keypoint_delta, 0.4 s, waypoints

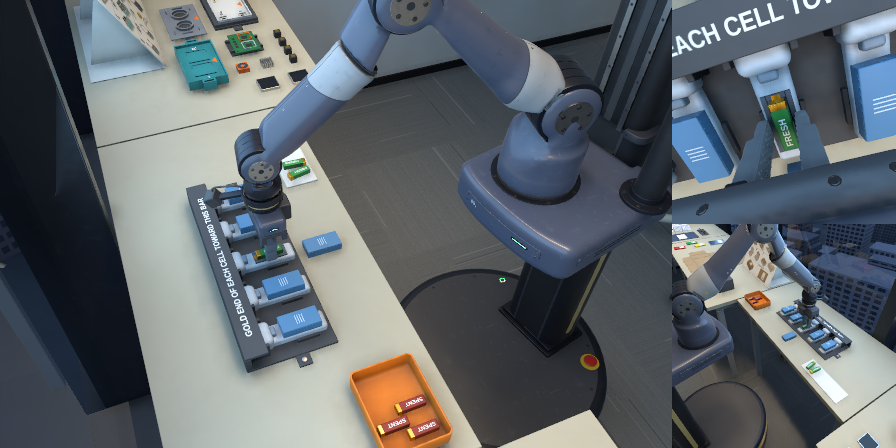R -122 891 783, 0 100 1, -37 -1 93, 24. Base. Camera 933, 0 73 69, 100 0 0

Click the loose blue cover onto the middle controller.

R538477515508501479491501521 B500500500
